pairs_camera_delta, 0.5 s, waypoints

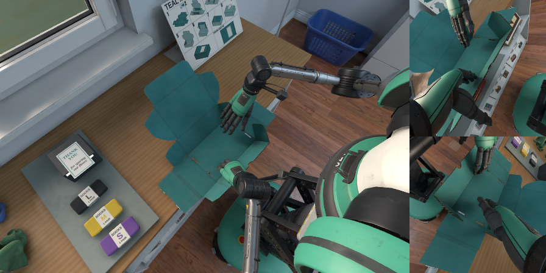R 163 -86 834, 26 20 94, -69 73 4, 30, tips 56 104 74, 27 144 96, 4 154 102, -18 145 97, -40 123 85. L 110 156 750, 2 56 83, 31 78 -54, 96, tips 15 12 123, 21 -106 124, 4 -107 126, -13 -107 122, -28 -105 102. Base. Camera 1545, 3 -46 -89

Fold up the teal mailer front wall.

R: position x=-7 y=+26 z=+48 rotation rx=+0.0 ry=-0.6 rz=-0.1 thumb thumb_x=-1 thumb_y=+0 thumb_z=+0 index index_x=+0 index_y=+0 index_z=+0 middle middle_x=+0 middle_y=-1 middle_z=+0 ring ring_x=+0 ring_y=+0 ring_z=+0 little little_x=+0 little_y=-1 little_z=+1 | L: position x=+0 y=+0 z=+0 thumb thumb_x=+0 thumb_y=+0 thumb_z=+0 index index_x=+1 index_y=-1 index_z=+0 middle middle_x=+0 middle_y=+0 middle_z=+0 ring ring_x=+1 ring_y=+0 ring_z=+0 | base forward=+0 left=+0 turn_left=+0.0
